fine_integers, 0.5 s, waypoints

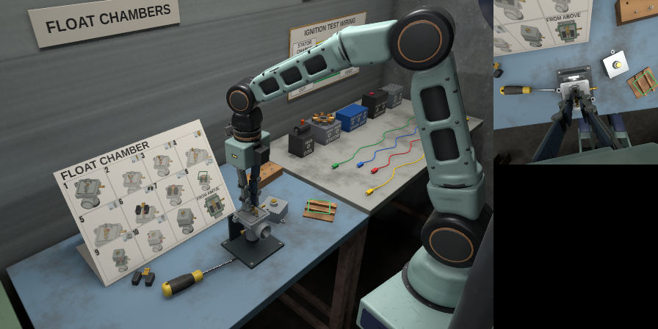R 435 197 151, 0 -1 -100, 26 -97 1, 16. Base. Camera -198 622 719, 71 -47 -52, -56 -82 -3
43541,19702,15135,31074,4052,-86,1602,0,0,0

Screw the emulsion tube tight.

43087,20238,15139,26434,16908,-59,5,1,-1,0
